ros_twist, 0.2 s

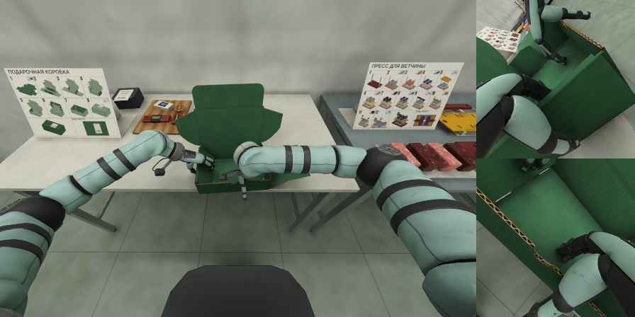R 428 -21 831, -35 -3 -94, 94 6 -35, 81, tips 13 -11 103, 18 89 104, 3 86 105. L 494 136 841, 3 -12 -99, -17 98 -12, 48, tips 13 -13 104, 17 -71 105, 3 -76 105. Base. Head 0 43. Camera 145 -1 1347, 63 0 -78, 0 -100 0

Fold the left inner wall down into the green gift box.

right_twist: {linear: {x: 0.000, y: 0.000, z: 0.000}, angular: {x: 0.00, y: 0.00, z: 0.00}}
right_gripper: {position: 0.081}
right_thumb: {thumb_x: -0.005, thumb_y: -0.003, thumb_z: 0.000}
right_index: {index_x: 0.000, index_y: 0.000, index_z: 0.000}
right_middle: {middle_x: 0.000, middle_y: 0.007, middle_z: -0.001}
left_twist: {linear: {x: 0.001, y: 0.010, z: -0.042}, angular: {x: 0.50, y: 0.00, z: -0.33}}
left_gripper: {position: 0.039}
left_thumb: {thumb_x: 0.000, thumb_y: 0.000, thumb_z: 0.000}
left_index: {index_x: 0.001, index_y: 0.007, index_z: 0.001}
left_middle: {middle_x: 0.001, middle_y: 0.006, middle_z: 0.001}
cmd_vel: {linear: {x: 0.000, y: 0.000}, angular: {z: 0.00}}
head: {pan: 0.00, tilt: 0.00}
